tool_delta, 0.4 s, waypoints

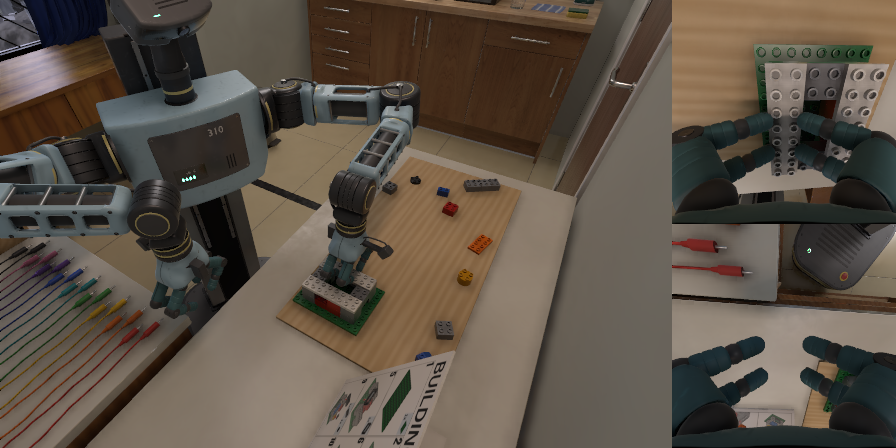R -269 575 403, 0 100 0, 46 0 89, 32, tips 19 -24 109, 19 24 109, -19 24 109, -19 -24 109. L 14 639 503, -4 100 -6, -54 -8 -84, 20, tips 19 19 109, 19 -17 108, -19 -16 108, -19 19 110. Base. Camera 1451, -1 69 72, 100 2 0

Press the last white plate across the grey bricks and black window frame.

R500500500500500500501t500500500i500500500m500500500r500500500 L500500502500500500501t500502500i500498500m500498500r500502500 B500500500
